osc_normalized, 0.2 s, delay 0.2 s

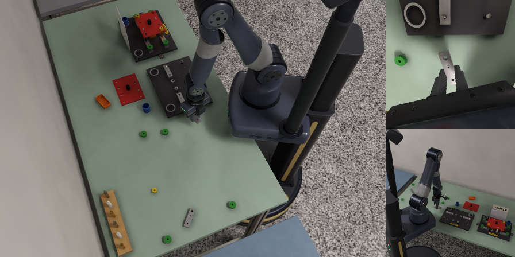R 307 92 882, 1 1 -100, -69 -72 -1, 19. Base. Camera 214 857 2134, 6 -49 -87, -99 -12 -1

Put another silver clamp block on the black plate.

[-0.004, -0.275, 0.015, -0.001, -0.002, -0.150, 0.79, 0.000, 0.000, 0.000]
